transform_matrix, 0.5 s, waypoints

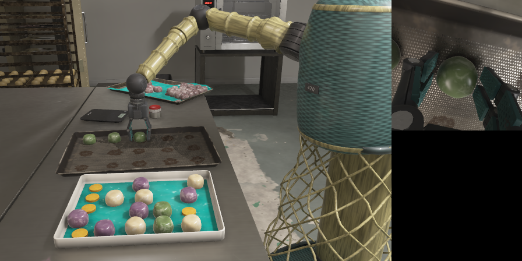R 629 -547 28, 0 0 -100, -93 37 0, 64. Base. Camera 1046 842 614, -41 -83 -37, -90 44 1
matrix: -0.372 -0.928 -0.004 0.629 -0.928 0.372 -0.003 -0.547 0.004 0.002 -1.000 0.028; gripper: 0.064
base: 0.000 0.000 0.000

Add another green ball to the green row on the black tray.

matrix: -0.372 -0.928 -0.003 0.628 -0.928 0.372 -0.002 -0.545 0.003 0.002 -1.000 0.060
